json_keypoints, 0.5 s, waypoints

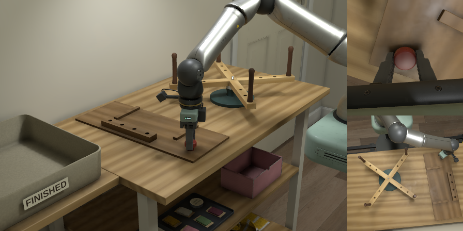R 385 423 32, 0 0 -100, 53 -85 0, 34. Base. Camera -408 1398 687, 60 -68 -41, -75 -66 -2
{"arm": {"points": [385.6, 423.5, 151.9, 371.3, 446.1, 31.8, 399.6, 400.2, 31.9]}, "base": [0.0, 0.0, 0.000]}

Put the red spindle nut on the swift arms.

{"arm": {"points": [389.1, 411.9, 188.2, 383.2, 419.9, 68.2, 394.8, 403.6, 68.2]}, "base": [0.0, -0.1, 0.000]}
